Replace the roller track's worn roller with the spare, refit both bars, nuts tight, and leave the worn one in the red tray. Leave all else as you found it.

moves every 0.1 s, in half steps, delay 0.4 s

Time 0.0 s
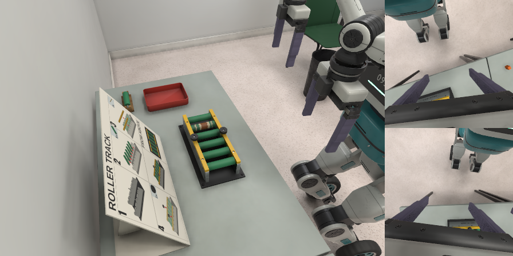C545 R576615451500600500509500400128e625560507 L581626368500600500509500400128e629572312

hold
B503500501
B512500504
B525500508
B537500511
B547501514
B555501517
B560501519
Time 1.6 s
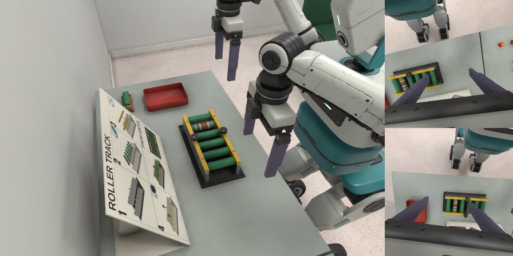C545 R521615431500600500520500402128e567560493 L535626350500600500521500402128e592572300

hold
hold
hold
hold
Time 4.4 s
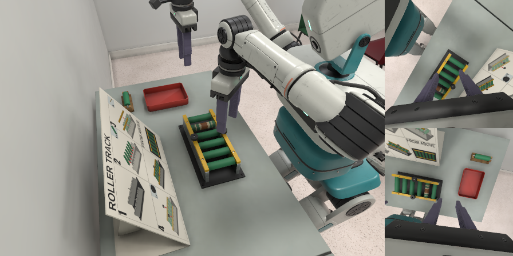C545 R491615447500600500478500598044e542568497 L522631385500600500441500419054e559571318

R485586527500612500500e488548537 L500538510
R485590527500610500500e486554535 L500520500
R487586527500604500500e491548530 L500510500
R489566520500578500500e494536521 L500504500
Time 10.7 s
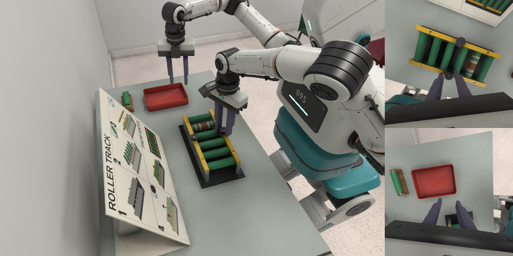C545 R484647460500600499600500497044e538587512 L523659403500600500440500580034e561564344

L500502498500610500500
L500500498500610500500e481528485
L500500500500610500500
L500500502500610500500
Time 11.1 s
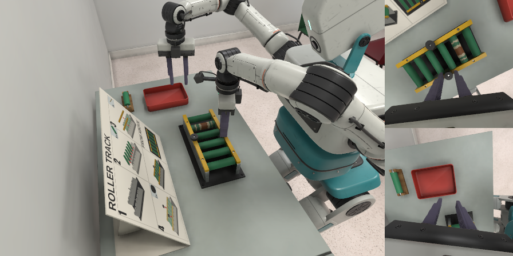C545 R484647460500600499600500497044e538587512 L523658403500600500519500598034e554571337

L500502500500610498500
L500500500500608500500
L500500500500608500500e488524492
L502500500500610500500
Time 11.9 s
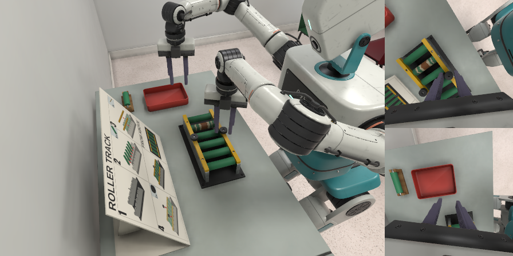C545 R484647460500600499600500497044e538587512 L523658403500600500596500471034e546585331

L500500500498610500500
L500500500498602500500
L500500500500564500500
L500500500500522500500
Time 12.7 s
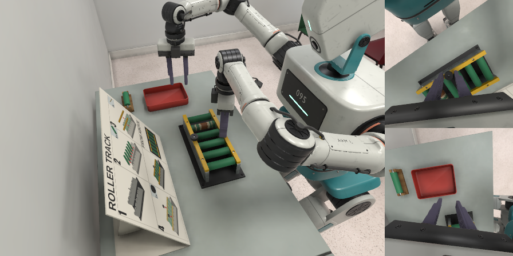C545 R484647460500600499600500497044e538587512 L523658403500600500485500401034e542595330

hold
hold
hold
L500500500500492500500
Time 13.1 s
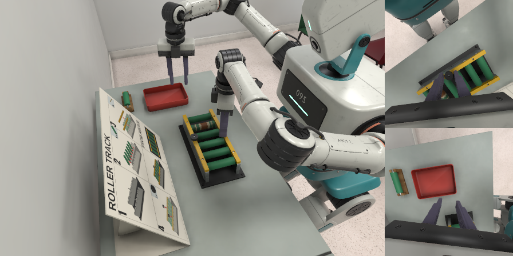C545 R484647460500600499600500497044e538587512 L523658403500600500484500401025e542595330

L500500500500454500500
L500500500500412500500
L500500500500394500500e509474502
L500500500500390500500
L500500500500390500500
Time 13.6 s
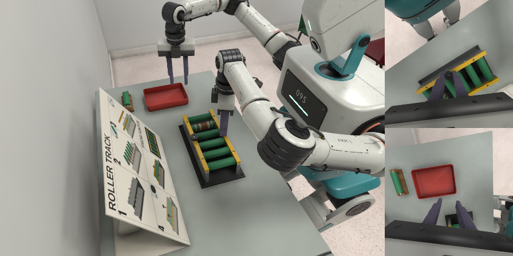C545 R484647460500600499600500497044e538587512 L523658403500600500491500400025e542595330

L500500500500390500500
L500500500500390500500e514470508
L500500500500390500500
L500500500500390500500
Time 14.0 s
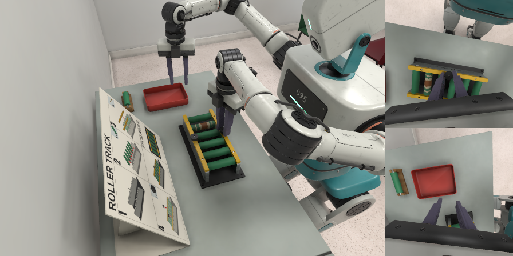C545 R484647460500600500600500497044e538587512 L523658403500600500565500424025e543590330

L500500500500390500500
L500500500500390500500e518466511
L500500500500390500500
L500500500500390500500
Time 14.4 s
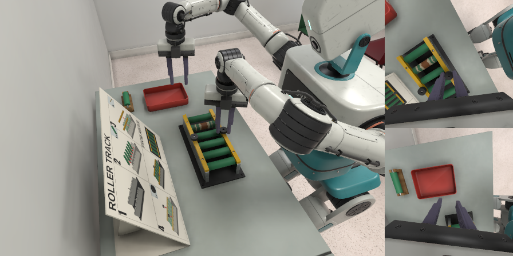C545 R484647460500600499600500497044e538587512 L523658403500600500600500497025e546584331

L500500500500390500500
L500500500500390500500
L500500500500390500500e526464520
L500500500500390500500
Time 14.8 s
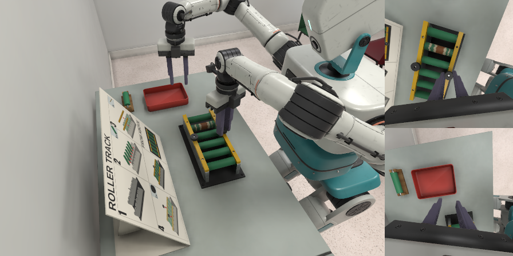C545 R484647460500600499600500497044e538587512 L523658403500600500569500572025e550578334

L500500502500390500500
L500500502500390500500
L500500502500390500500
L500500500500390500500
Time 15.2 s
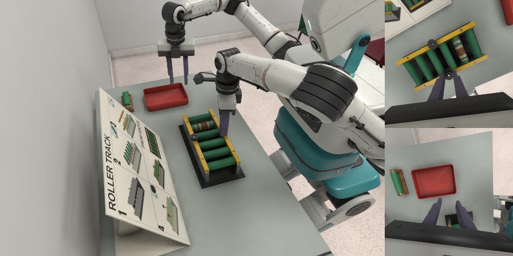C545 R484647460500600500600500497044e538587512 L523658403500600500493500600025e554571337

L500500500500398500510
L500500500498436500500
hold
hold
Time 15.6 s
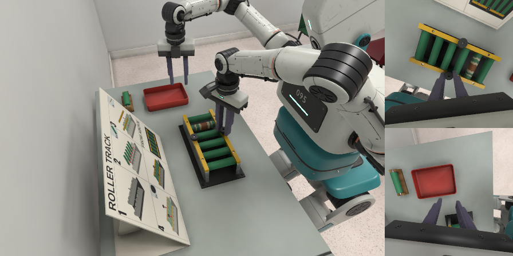C545 R484647460500600500600500497044e538587512 L523658403500600501421500561025e560564343

L500500502500500500500
hold
hold
hold
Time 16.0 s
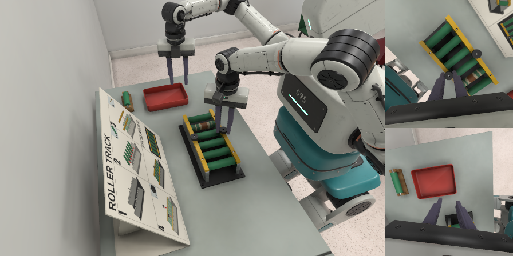C545 R484647460500600499600500497044e538587512 L523658403500600500404500526031e564561347

L500500498500548500500e492508487
L500500498500594500500
L500500498500608500500
L500500500500610500500
L500500500500610500500
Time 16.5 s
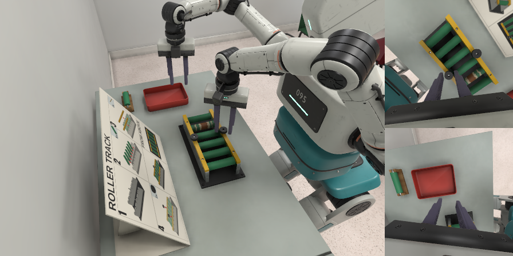C545 R484647460500600499600500497044e538587512 L523658403500600500403500526035e564561347

L500500500500610500500
L500500500500610500500
L500500500500610500500e478528480
L500500500500608500500
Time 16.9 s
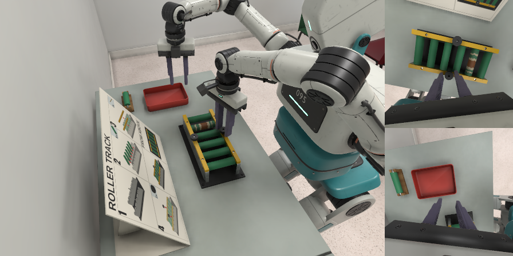C545 R484647460500600499600500497044e538587512 L523658403500600500449500586035e558566341

L500500500502608500500
L500502498502610500500
L500502498500610500500e484528491
L500500500500610500500
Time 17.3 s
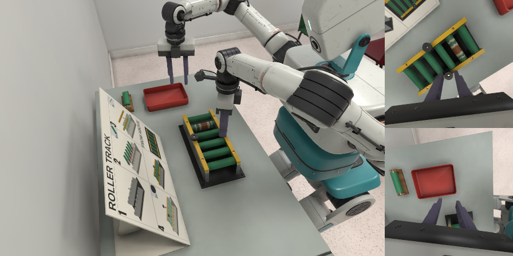C545 R484647460500600499600500497044e538587512 L523658403500600500529500596035e552573336

L500498502500610500500
L500500500500610500500
L500502500500610500500
L500502498500610500500e489524496
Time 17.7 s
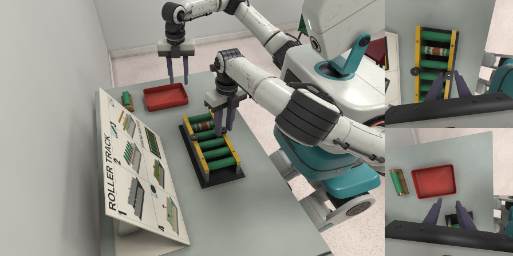C545 R484647460500600500600500497044e538587512 L523658402500600500590500543035e548580332

L500500500500610500500
L500500500500610500500
L502500500500610500500
L500500500500610500500
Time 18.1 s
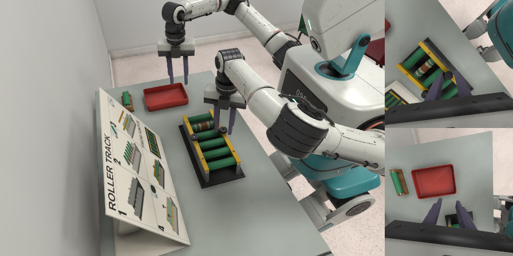C545 R484647460500600499600500497044e538587512 L523658403500600500592500461035e545587331

L500500500498602500500e494516501
L500500500498564500500
L500500500500522500500
hold
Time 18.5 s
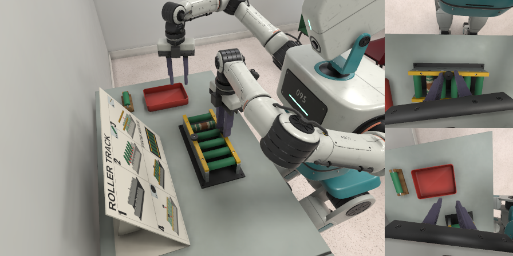C545 R484647460500600499600500497044e538587512 L523658402500600500533500406035e543593330

L500500500500500500465
hold
hold
hold
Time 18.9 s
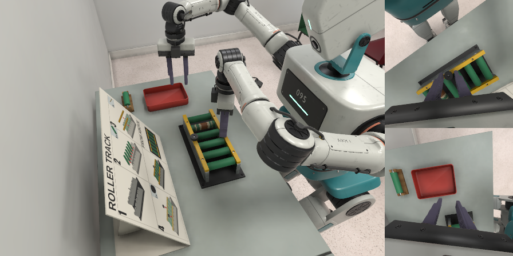C545 R484647460500600499600500497044e538587512 L523658402500600500484500401035e542595330

hold
hold
L500500498500492500500
L500500498500452500500
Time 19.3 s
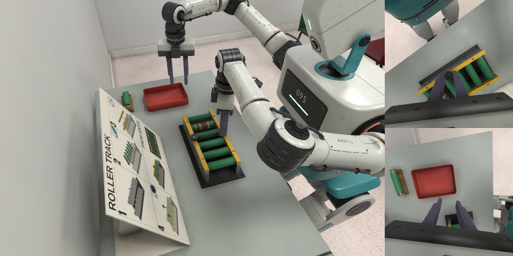C545 R484647460500600499600500497044e538587512 L523658403500600500484500401025e542595330

L500500498500412500500
L500500498500394500500
L500500498500388500500e511470504
L500500498500388500500
L500500498500388500500
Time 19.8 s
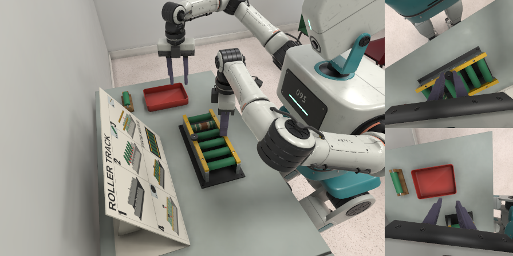C545 R484647460500600499600500497044e538587512 L523658403500600500499500400025e542595330

L500500498500388500500
L500500498500390500500
L500500498500390498500e516468509
L500500498500388498500
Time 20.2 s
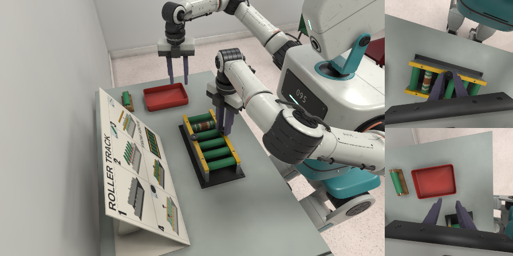C545 R484647460500600499600500497044e538587512 L523658403500600500572500431025e544589330

L502500498498388498500
L502500498498388498500
L502500498500388500500
L500500498500390500500e521464514
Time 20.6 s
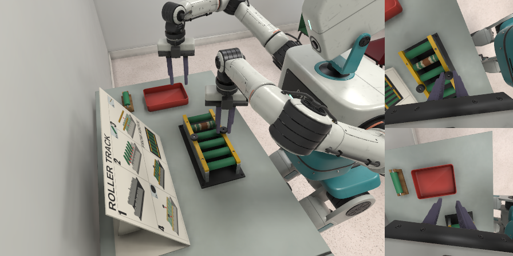C545 R484647460500600499600500497044e538587512 L523658403500600500600500507025e547583331

L500500498500390500500
L502500498500388500500
L502500498500388500500
L502500498500390498500
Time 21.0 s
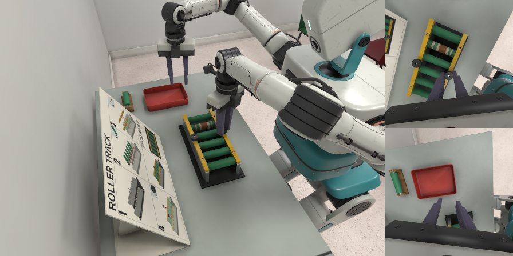C545 R484647460500600499600500497044e538587512 L523658403500600500561500579025e550577334

L502500500500390498500e530468531
L502500500498388500500
L502500500498388500500
L502500498498398498510
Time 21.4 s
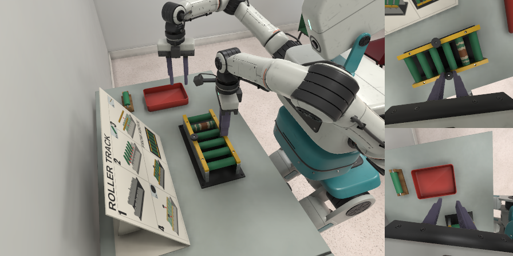C545 R484647460500600499600500497044e538587512 L523658403500600501482499598025e555570337

L500500498498438498509
L500500500500478500500
hold
hold
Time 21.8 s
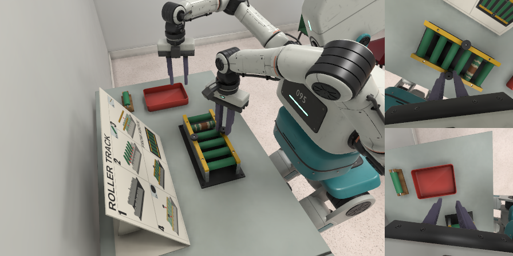C545 R484647460500600499600500497044e538587512 L523658403500600501415499552025e562563344

L500500500
hold
hold
L500500500500546500500
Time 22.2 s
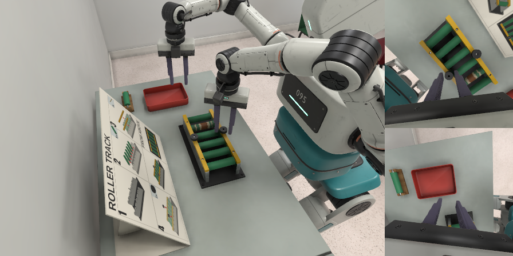C545 R484647460500600499600500497044e538587512 L523658402500600501403499526035e564561346

L500500500500594500500
L500500498500610500500
L500500500500610500500
L500500500500608500500
L500500500500608500500
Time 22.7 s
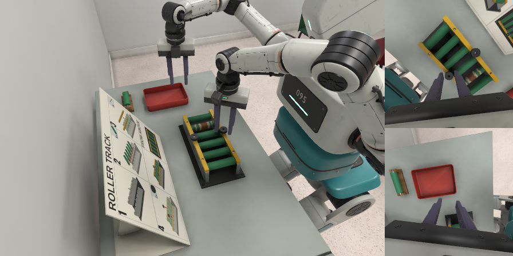C545 R484647460500600499600500497044e538587512 L523658403500600500408500539034e563562345

L500500500500610500500e478528482
L500502500500610500500
L500502500500610500500
L498500500500610500500
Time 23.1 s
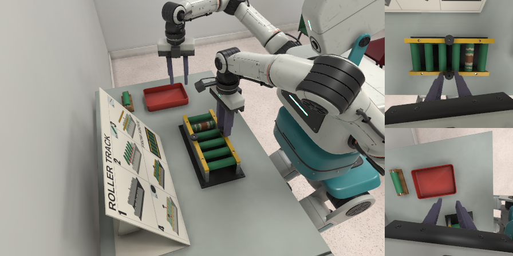C545 R484647460500600499600500497044e538587512 L523658402500600500467500595034e556569338

L500500500500610500500
L500500500502610500500e484526489
L500502500502610500500
L500500500500610500500
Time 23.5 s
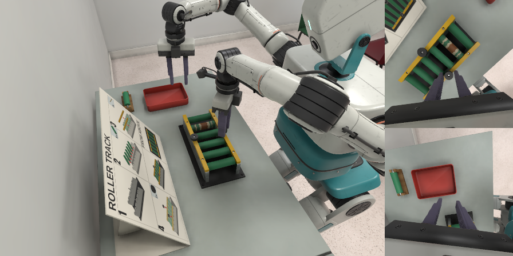C545 R484647460500600499600500497044e538587512 L523658402500600500548500588034e551576335

L500500500500610500500
L500500500500608500500
L500502500500608500500
L500502502500610500500e492522499
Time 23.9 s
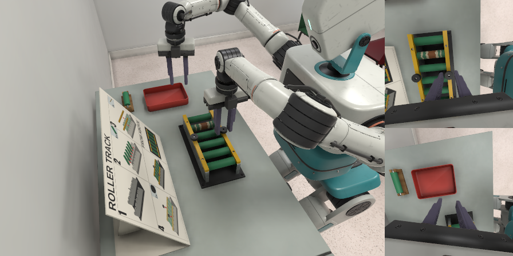C545 R484647460500600499600500497044e538587512 L523658402500600500597500523034e547582332

L500500502500610500500
L500500500500610500500
L500500500500610500500
L500500500500610500500
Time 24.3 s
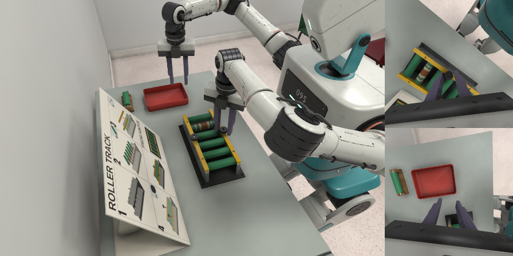C545 R484647460500600499600500497044e538587512 L523658402500600500583500443034e544589330

L500502500500610500500e494516501
L500502500500602500500
L500500500500564500500
hold
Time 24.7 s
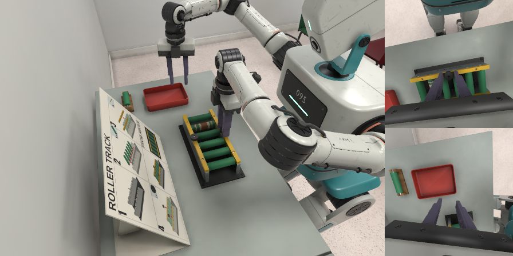C545 R484647460500600499600500497044e538587512 L523658403500600500513500401034e542595330

L500500500500504502500
L500500500500500502466
hold
hold
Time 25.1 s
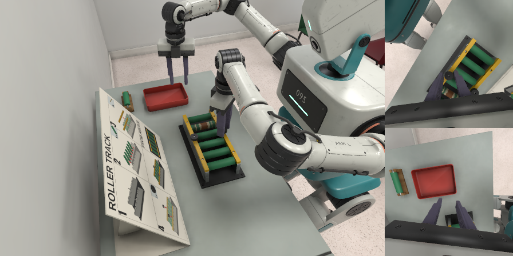C545 R484647460500600499600500497044e538587512 L523658403500600500447500415034e541598330

hold
hold
hold
L500500500498492500500
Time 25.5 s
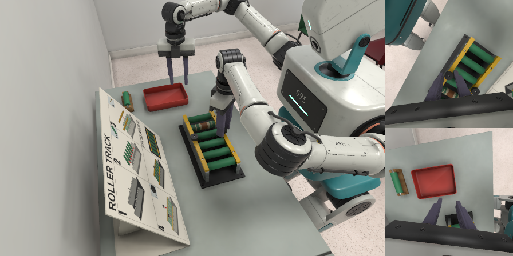C545 R484647460500600499600500497044e538587512 L523658403499600501446500416034e541598330

L500500500500454498500
L500498500500412500500
L500498500500394500500
L500498500500390500500
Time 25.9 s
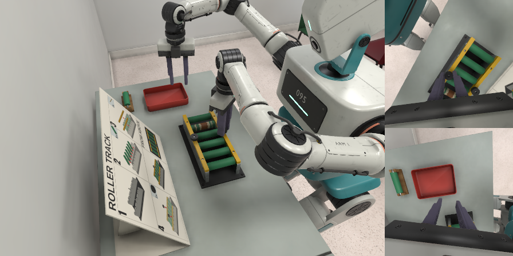C545 R484647460500600499600500497044e538587512 L523658403499600501446500416025e541598330

L500498500500390500500e509474502
L500498500500390500500
L500498500500390500500
L500496500500390500500e513470504
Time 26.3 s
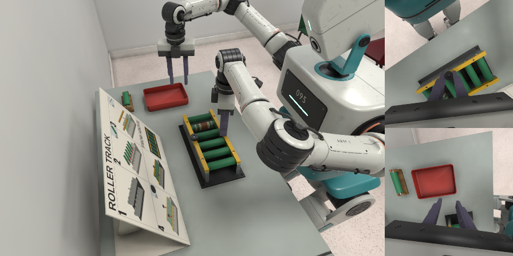C545 R484647460500600499600500497044e538587512 L523658403500600500498500400025e542595330

L500496500500390500500
L500496500500390500500
L500496500500390500500
L500496500500390500500
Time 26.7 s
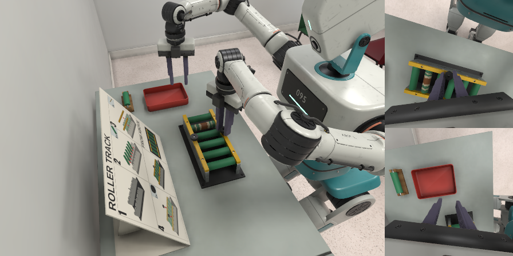C545 R484647460500600500600500497044e538587512 L523658403500600500573500431025e544590330

L500496500500390500500e519464513
L500494500500390500500
L500494500500390500500
L500494500500390500500
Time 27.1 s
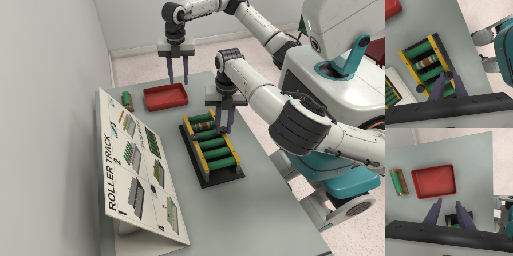C545 R484647460500600499600499497044e538587512 L523658403500600500600500508025e546584331

L500494502500390498500
L500494502500390498500
L500494502500390500500e529462523
L500492500500390502500
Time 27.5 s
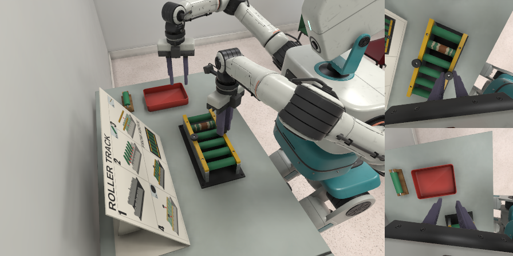C545 R484647460500600499600499497044e538587512 L523658403500600500561500579025e550577334

L500492500500390500500
L500492502500390500500
L500492502498390500500
L500496500498398500500
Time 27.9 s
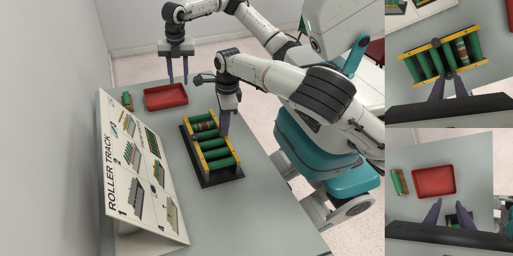C545 R484647460500600500600499497044e538587512 L523658403501600500482500598025e555570338

L500500500500436500500
L500502500500478500500
hold
hold
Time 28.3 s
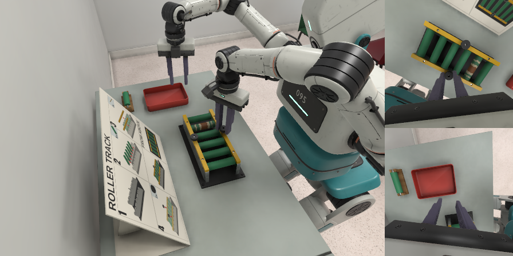C545 R484647460500600500600500497044e538587512 L523657403500600500415500553025e561563344

hold
hold
R505500483500498500500 L502476498
R509500460500496500500 L504454491500504500500
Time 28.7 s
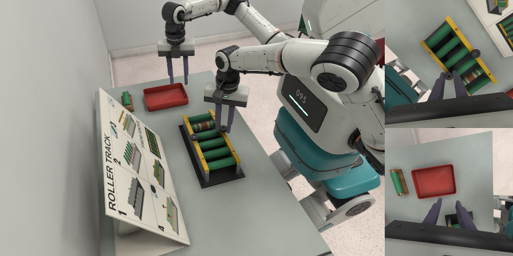C545 R484647460500600500600500497044e538587512 L523657403500600500404500527025e564561346

R515500426502492502500 L512456467500518500500
R520500399500490500500 L523474437500534500500
R525500382500488500500 L536488406500550498500
R526500377500488500500e468466423 L544498384500562498500
R526500377498488500500e470468416 L548510375500566498500e540510373
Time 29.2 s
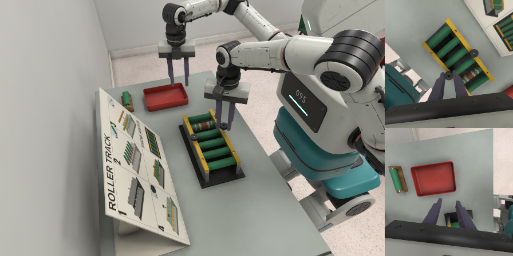C545 R485647456500600500600500499044e537586510 L523652402500600500404500528025e565560344

R526498375498488500500 L548524373500566500500
R526500377498488498500 L547550378498566500500
R525500382498488500500 L544576384498564498500
R521504403498490500500 L534588410498550498500
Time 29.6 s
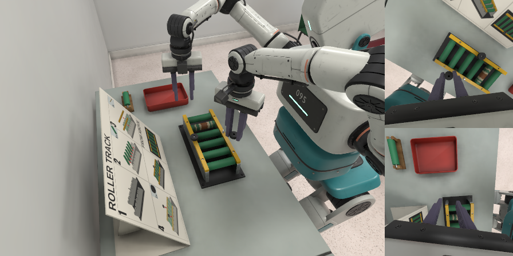C545 R490647432500600501600500507044e530580495 L530649383500600501420499560025e571559324

R516506430498492500500 L524588441498532498500
R507516462 L511570472498516500500e491522485
R502522487 L502548491498504500500e484508503
R500518500 L500528498
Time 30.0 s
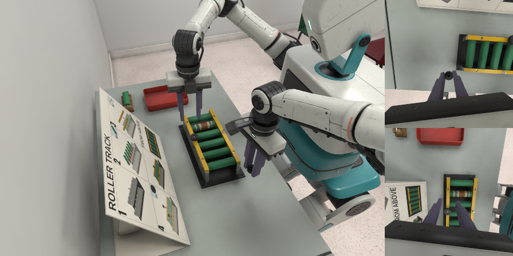C545 R496647405500600501599500517044e524575474 L540659357500600501458499591025e580568297

R500510500 L500516500500500500517
R500504500 L500506500
L500502500
hold
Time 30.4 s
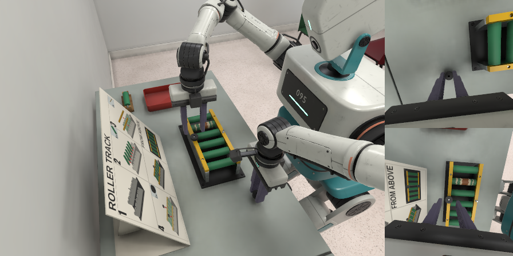C545 R498650395500600500598500520044e522576466 L543674349500600500472500596025e579574291

hold
R500500500
hold
hold
